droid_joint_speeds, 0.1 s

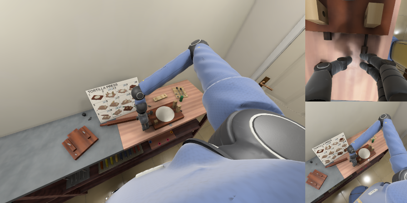R joints 87 40 -119 125 -65 -20 -3, 523 -183 913, 0 0 -100, -100 10 0, 21, tips 0 -23 176, 15 19 177, -15 21 178. Torso joints 888. Base. Head -30 49. Camera 125 -40 1700, 57 -33 -75, -50 -87 0

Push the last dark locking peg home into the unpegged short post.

[0.00, 0.04, 0.00, 0.02, 0.00, -0.01, -0.03, 0.86, 0.000, 0.000, 0.000, 0.000, 0.000, 0.000, 0.000, 0.000, 0.000, 0.000, 0.000, 0.000, 0.00, 0.00, 0.00]
